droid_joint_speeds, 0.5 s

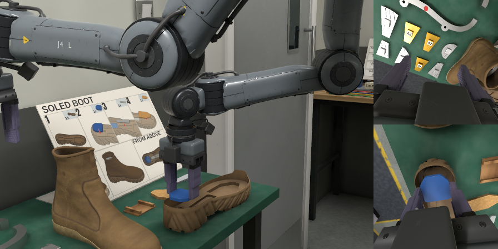R joints -4 4 -19 91 -29 -86 -28, 363 -109 86, 0 0 -100, 97 -25 0, 52. L joints 34 -3 -5 68 3 -102 3, 612 192 262, 0 0 -100, 0 -100 0, 94. Torso joints 698. Base. Camera -3 812 473, 35 -91 -23, -94 -35 -2

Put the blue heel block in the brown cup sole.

[0.06, 0.06, -0.10, -0.17, 0.06, 0.15, 0.04, 0.55, 0.00, 0.00, 0.00, 0.00, 0.00, 0.00, 0.00, 0.00, 0.000, 0.000, 0.000, 0.000]
